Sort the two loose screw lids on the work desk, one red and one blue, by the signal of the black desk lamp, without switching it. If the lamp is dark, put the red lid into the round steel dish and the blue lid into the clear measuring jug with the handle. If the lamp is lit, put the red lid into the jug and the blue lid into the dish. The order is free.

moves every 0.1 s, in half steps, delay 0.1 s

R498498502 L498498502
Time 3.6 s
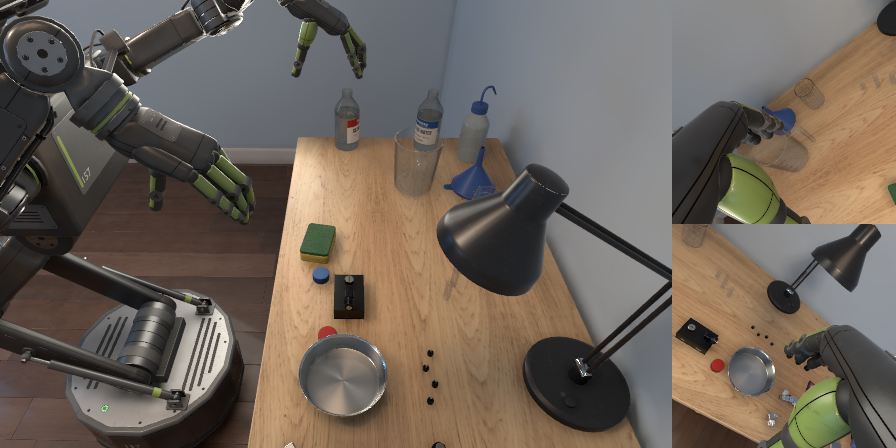C543 R457590359500600500600500497096t515488623i521606624m504606625r487607622l472604602e390584312 L496586451501600500400501501096t515512623i521394624m504394625r487393622l472396602e434576507

Rm500498500
Ri498500500m500481499r500489501l500498501
Ri496500500m500456485r500458494l502476507 L496498503
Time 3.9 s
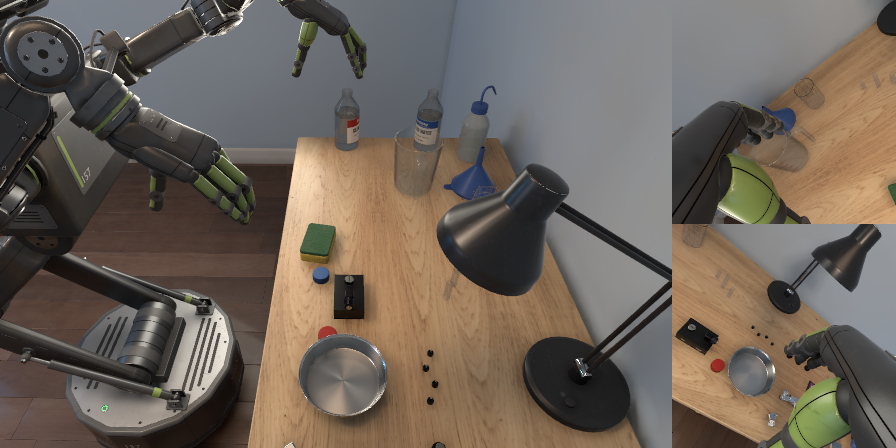C543 R457590359499600500600501497096t515488623i521606624m504605625r487606622l472604602e390584312 L496586451501600500400501501096t515512623i521394624m504394625r487393622l472396602e434576507

Ri495500500m502444462r502436467l506446496
Rm502457456r503447447l507438468
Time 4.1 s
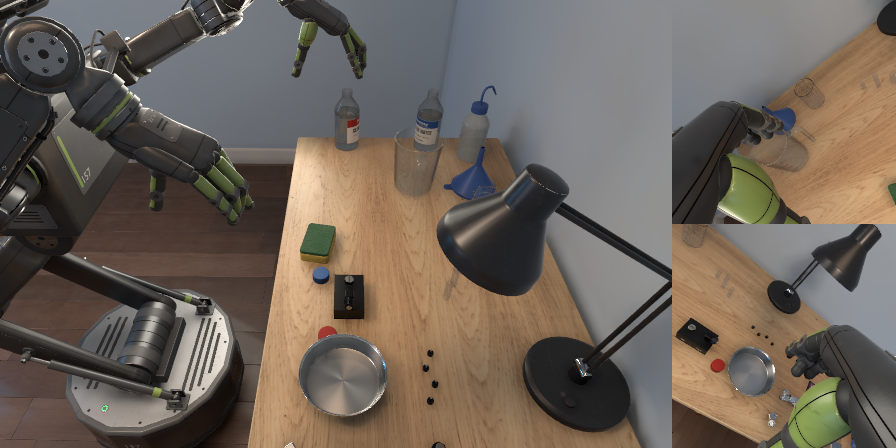C543 R457590359499600500600501497087t515488623i518605624m504574618r487579621l473591608e390584312 L496586451501600500400501501096t515512623i521394624m504394625r487393622l472396602e434576507

Ri498500500m502481467r502475452l504461454
Rl501488464
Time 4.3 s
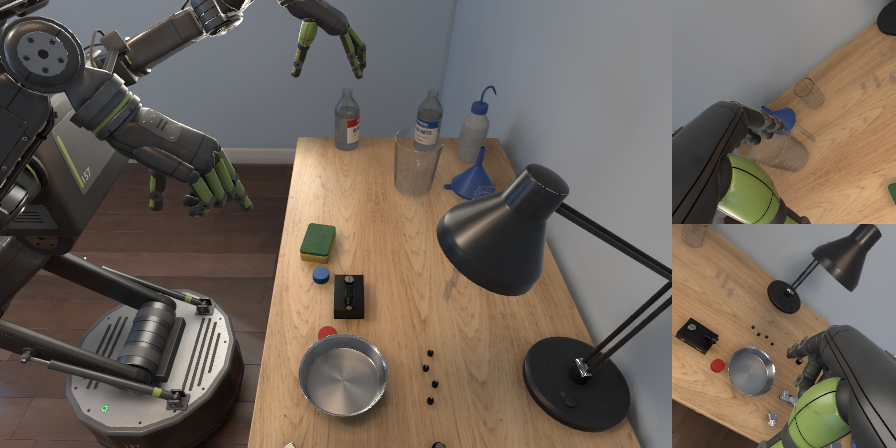C543 R457590359499600500600501497072t515488623i516604624m506545586r490540582l478542588e390584312 L496586451501600500400501501096t515512623i521394624m504394625r487393622l472396602e434576507

Rm500499493l501500485
Rm500500496l501500497
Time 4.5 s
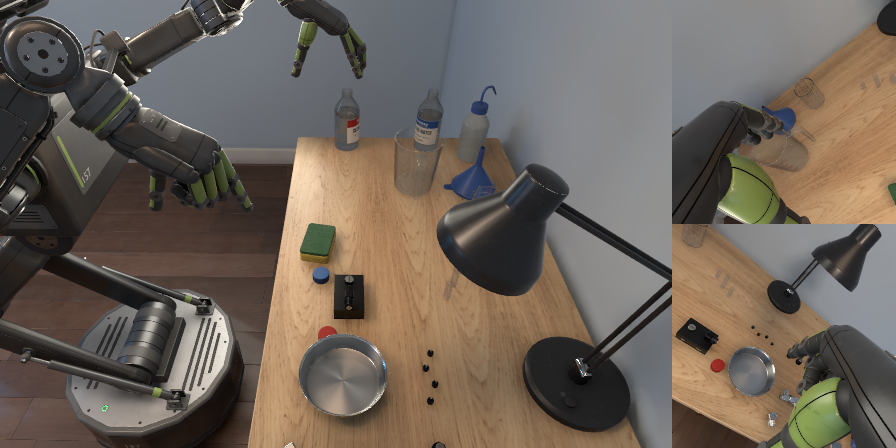C543 R457590359499600500600501497072t515488623i516605624m506544578r490540568l478539564e390584312 L496586451501600500400501501096t515512623i521394624m504394625r487393622l472396602e434576507

Rr500500499l501500498 Lm500502500
Li498500500m500519499r500511501l500502501
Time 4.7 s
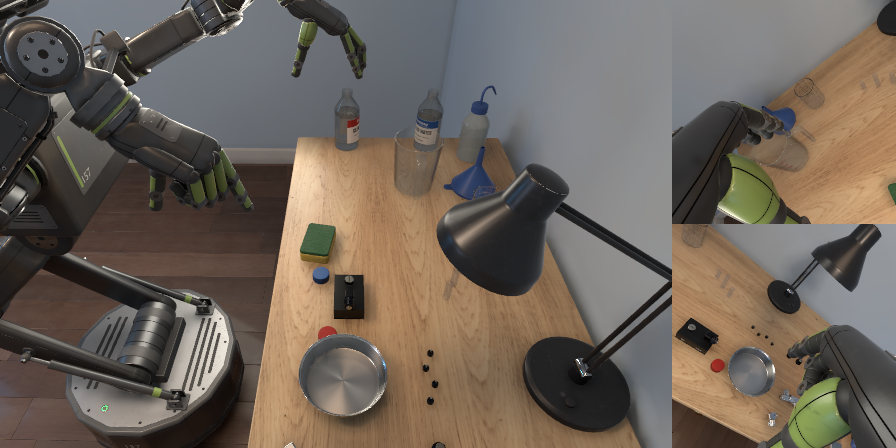C543 R457590359499600500600501497072t515488623i516605624m506544575r490540567l479539563e390584312 L496586451501600500400501501096t515512623i521394624m504394625r487393622l472396602e434576507

Rl500500498 Li496500500m500544485r500542494l502524507
Rl500500498 Li495500500m501556462r502564467l506554496
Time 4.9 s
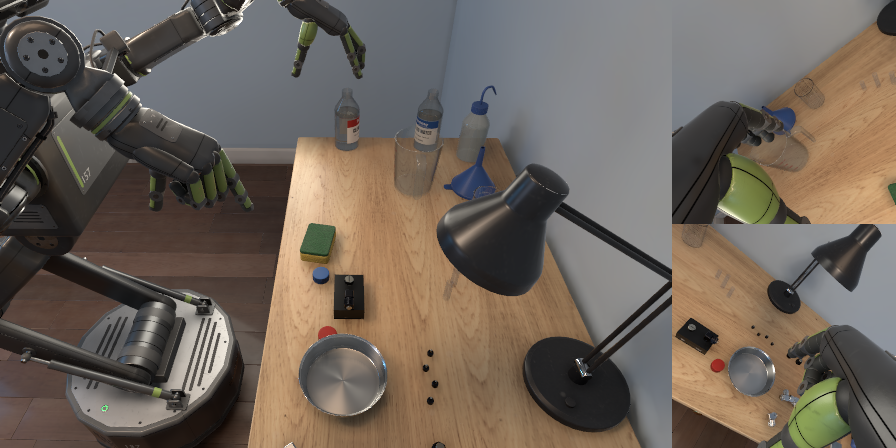C543 R457590359499600500600501497072t515488623i516605624m506544575r490540566l479539562e390584312 L496586451501600500400501501096t515512623i520394624m504405625r488399622l472397603e434576507

Lm502543456r503553448l507562468
Li498500500m502519467r502525453l504539454
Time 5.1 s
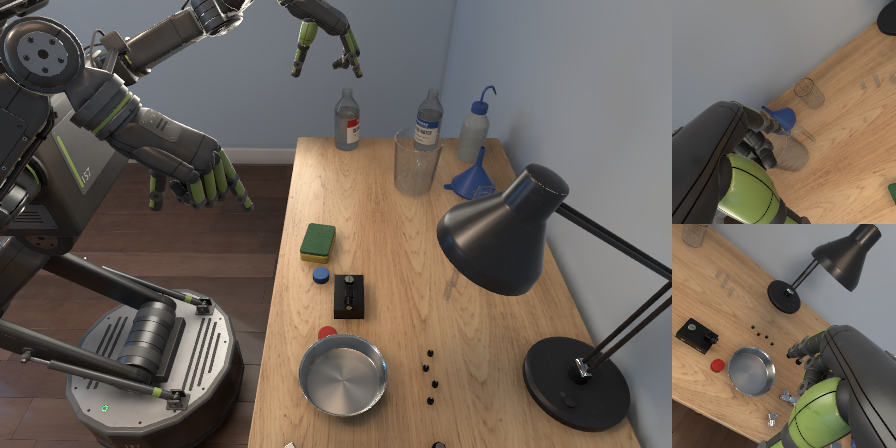C543 R457590359499600500600501497072t515488623i516605624m506544575r490540566l478539561e390584312 L496586451501600500400501501077t515512623i517395624m505446601r488448605l476435606e434576507

Ll502513464
Lm501501493r500500492
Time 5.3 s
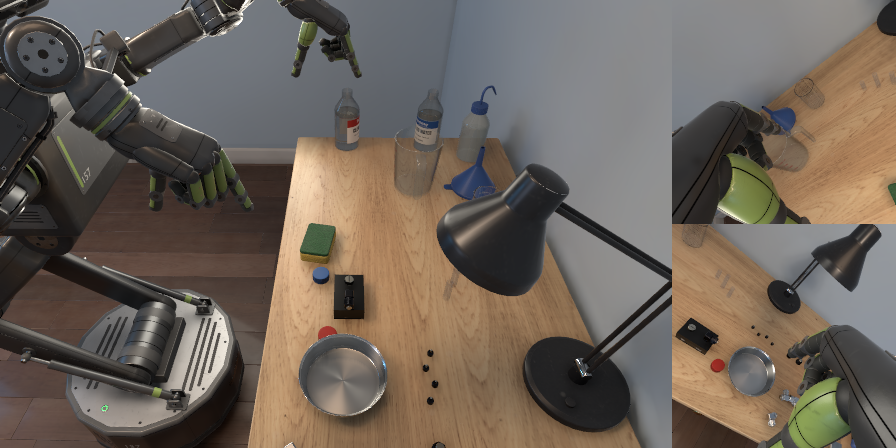C543 R457590359499600500600501497072t515488623i516605624m506544575r490540566l478539560e390584312 L496586451501600500400501501071t515512623i516396624m506456580r490460571l478462570e434576507

Rt500501500i500499500 Lm500500496r500500497
R509516505500498500500t500512501i499489501 Ll501500498
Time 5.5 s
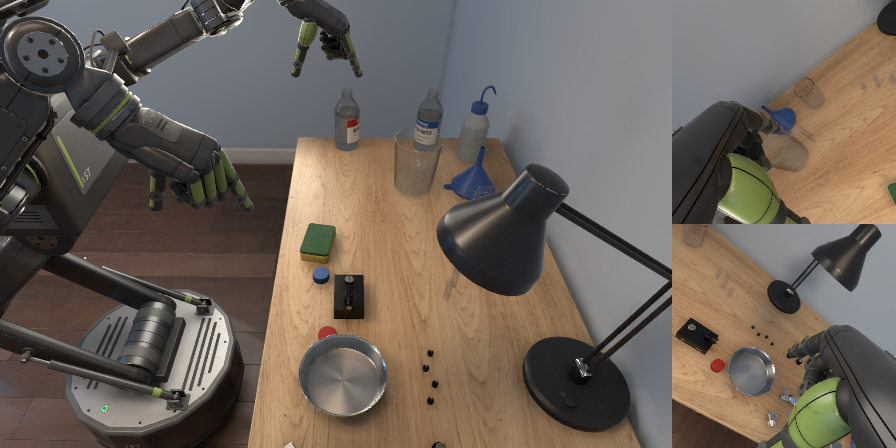C543 R457590359499600500600501497072t515488623i516605624m506544575r490540566l478539560e390584312 L496586451501600500400501501072t515512623i516395624m506456577r490460568l479461563e434576507

R526546508500496500500
R538572510500494500500t500515501i500485501 Ll500500498
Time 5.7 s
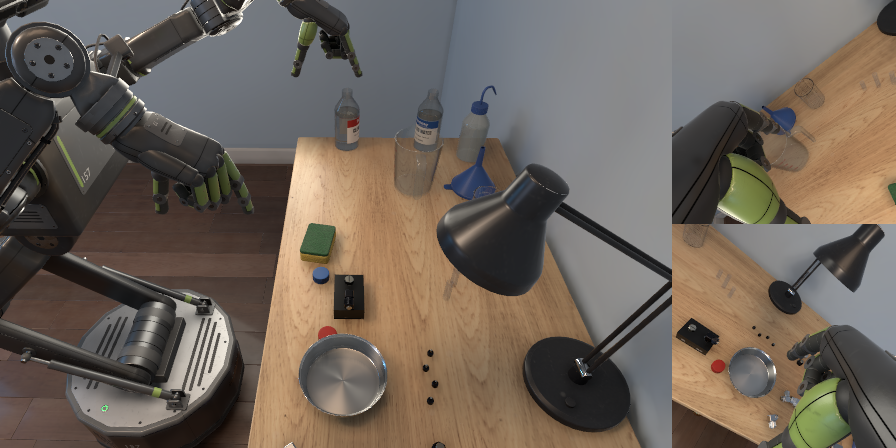C543 R460595360499600500600501499058t515497624i515596625m506544575r490540566l478539560e390586312 L496586451501600500400501501072t515512623i516395624m506456575r490460567l479461562e434576507

R546584510500492498500t500513500i500486500 Ll500500498
R549588512500492498500t500506501i500494501m500500499l501500499
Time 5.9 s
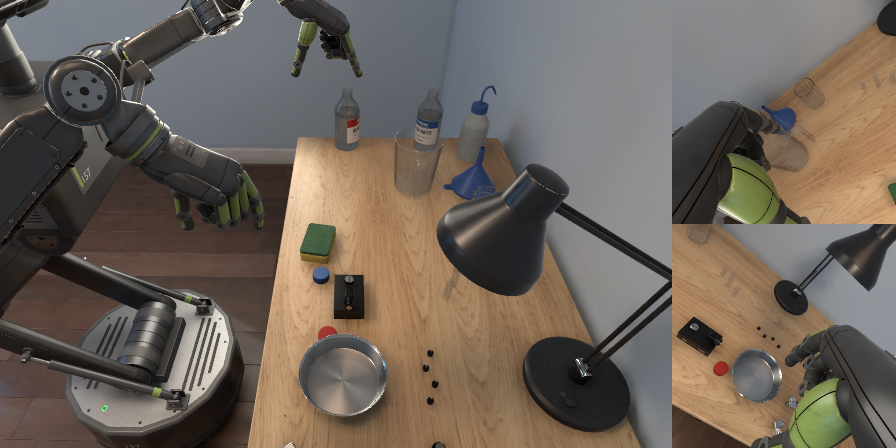C543 R463602360499600500600501501051t515502624i515591625m506544575r490540566l478539560e391587312 L496586451501600500400501501072t515512623i516395624m506456575r490460566l479461561e434576507

R549590512500492498500t501518499i501483499m500500497r500501498l501500498
R547590512500492498500t500506500i500494500m500500499r500501500l500500499 Ll500500499
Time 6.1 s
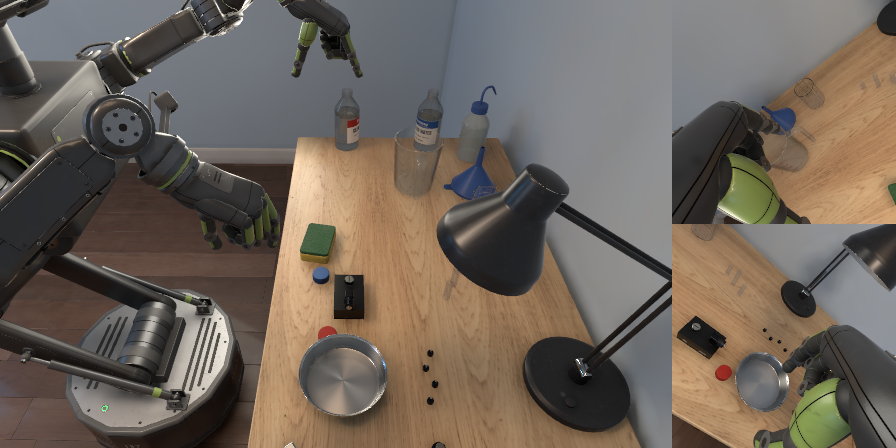C543 R469612361499600500600501504043t515507625i515585626m506544574r490540566l479539560e392591312 L496586451501600500400501501072t515512623i516395624m506456575r490460566l479461560e434576507

R549590512500492500500t501518498i502481498m500499498r500501498l500500498e519522505
R549588512500492500500t499496500i499506500m500500502r500500501l500500501e524520508
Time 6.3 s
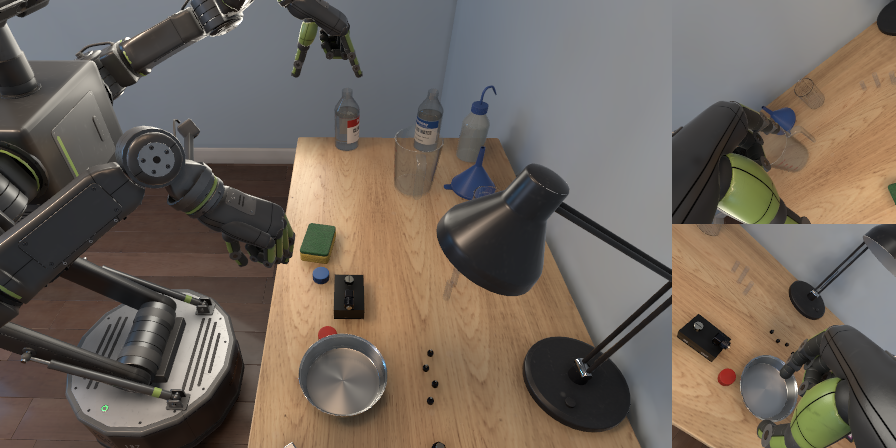C543 R474622363499600500600501507030t516516624i516577625m506544573r490540565l479539559e394594312 L496586451501600500400501501072t515512623i516395624m506456575r490460566l478461560e434576507

R549588512500492498500e526524510
R549588512500492498500e528528511
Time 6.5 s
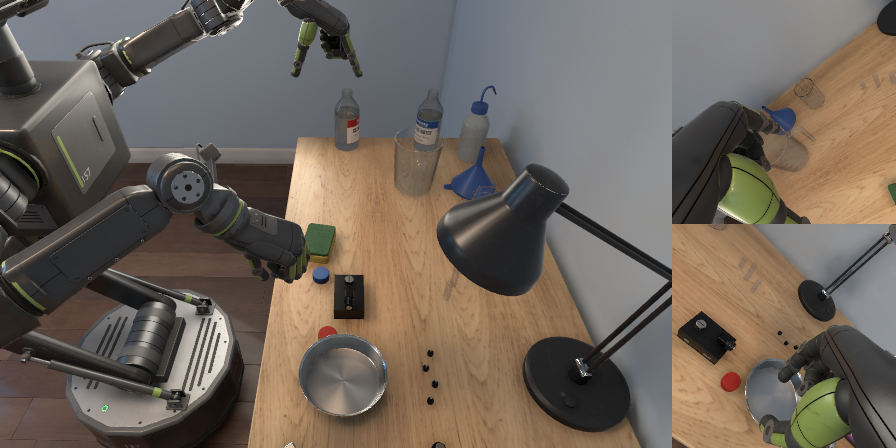C543 R480631364499600500599501510026t515518624i516575625m506544573r490540565l478539559e396596313 L496586451501600500400501501072t515512623i516395624m506456575r490460566l478461560e434576507

R550588510500492498500i500504500e531524515
R546584510500492498500t500498500e531524517
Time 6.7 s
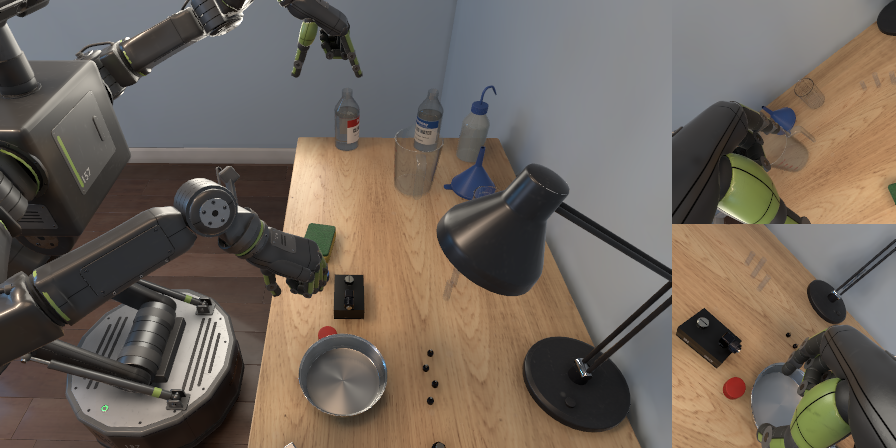C543 R485641365499600500599501514036t515513624i515582625m506544575r490540566l479539560e400599314 L496586451501600500400501501072t515512623i516395624m506456575r490460566l478461560e434576507

R542578509500494498500
R534562508500494498500
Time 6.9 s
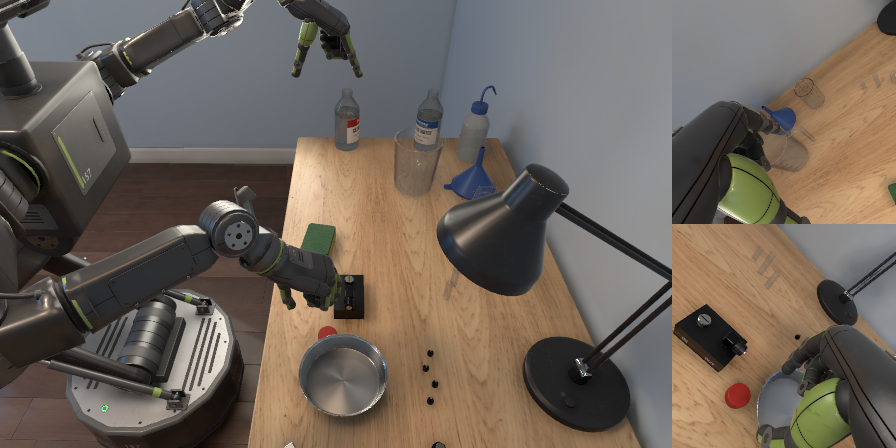C543 R490651366499600500599501517037t515512624i515582625m506544575r490540566l479539560e403601316 L496586451501600500400501501072t515512623i516395624m506456575r490460566l478461560e434576507

R525544506
R513524504500498498500
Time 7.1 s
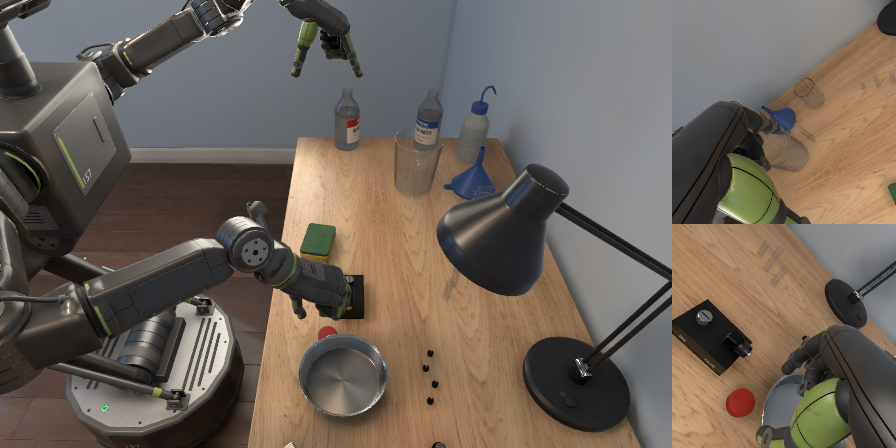C543 R494657367500600500598500519037t515511624i515582625m506544575r490540566l479539560e406604318 L496586451501600500400501501072t515512623i516395624m506456575r490460566l478461560e434576507

R505506503
R498498502
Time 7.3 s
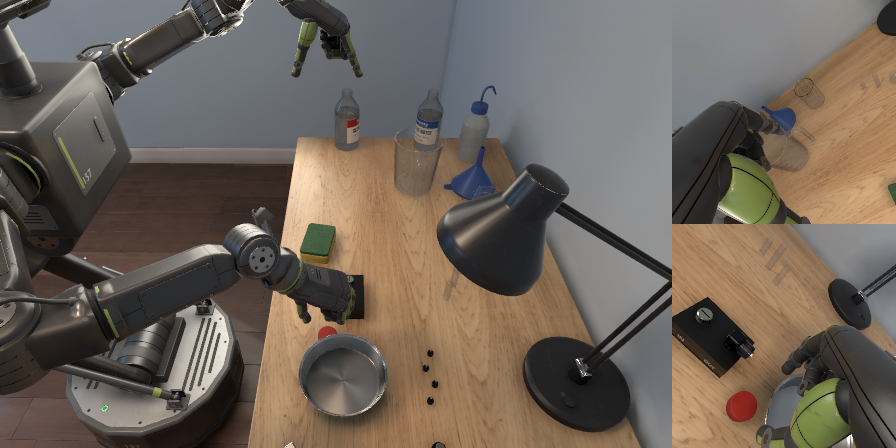C543 R495660367500600500598500519037t515511624i515582625m506544575r490540566l479539560e407605319 L496586451501600500400501501072t515512623i516395624m506456575r490460566l478461560e434576507

hold
L498498502
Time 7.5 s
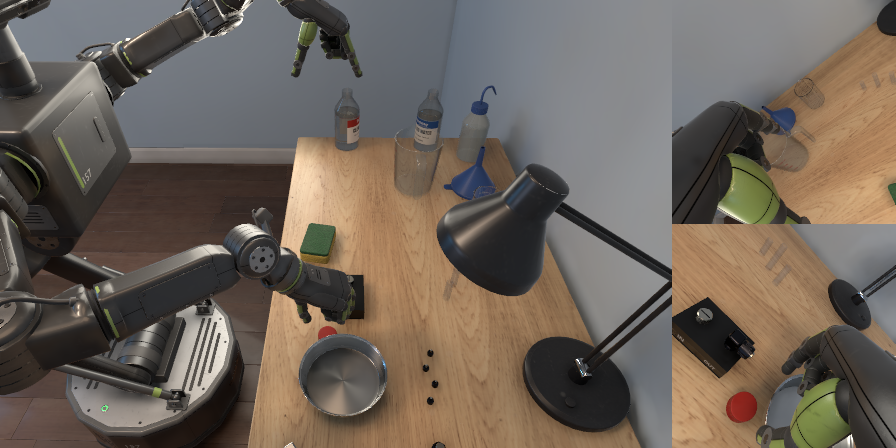C543 R495660367500600500598500519037t515511624i515582625m506544575r490540566l479539560e408606319 L496586451501600500400501501072t515512623i516395624m506456575r490460566l478461560e434576507

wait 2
R498494502
hold
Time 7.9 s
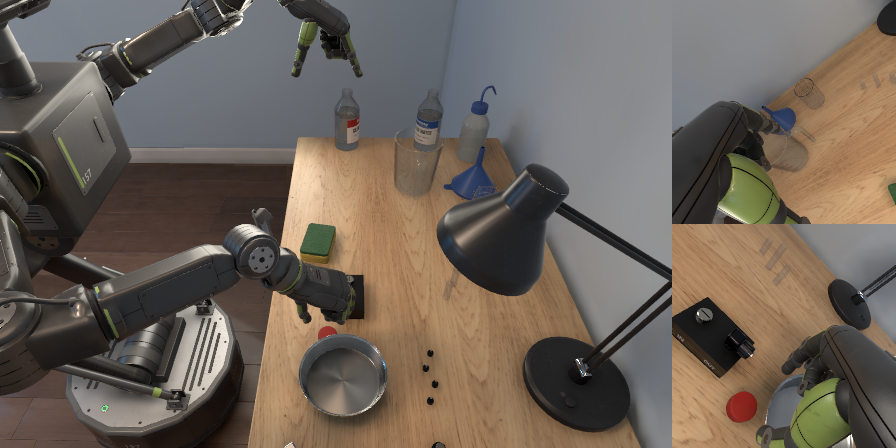C543 R495660367500600500598500519037t515511624i515582625m506544575r490540566l479539560e407606319 L496586451501600500400501501072t515512623i516395624m506456575r490460566l478461560e434576506

hold
hold
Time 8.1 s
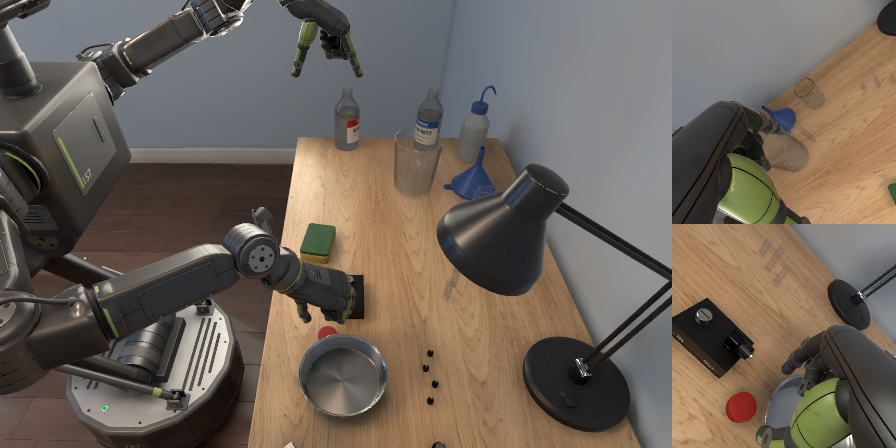C543 R495659367500600500598500519037t515511624i515582625m506544575r490540566l479539560e407605319 L496586451501600500400501501072t515512623i516395624m506456575r490460566l478461560e434576506

R495528509t500505500i500495500
R494560513m500500499r500500499l500500499
